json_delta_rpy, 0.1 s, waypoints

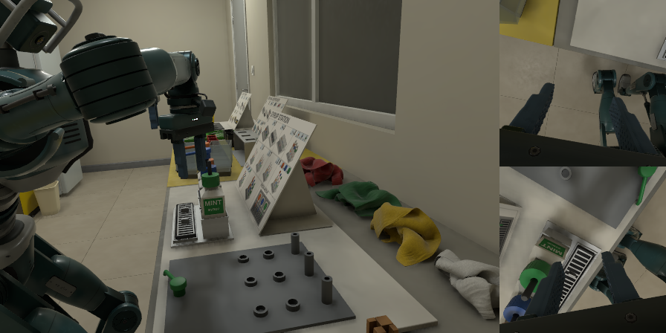R 368 -199 207, 2 0 -100, -84 -54 -2, 44. L 344 286 252, 1 0 -100, -18 -98 0, 65. Base. Camera 241 -903 392, 33 91 -26, 93 -36 -5

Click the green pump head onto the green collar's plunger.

{"right": {"position": {"x": -32.6, "y": -68.4, "z": -42.6}, "rotation": {"roll": -0.2, "pitch": 0.0, "yaw": -16.9}}, "left": {"position": {"x": 0.1, "y": -0.5, "z": -0.9}, "rotation": {"roll": 0.0, "pitch": 0.0, "yaw": 0.7}}}
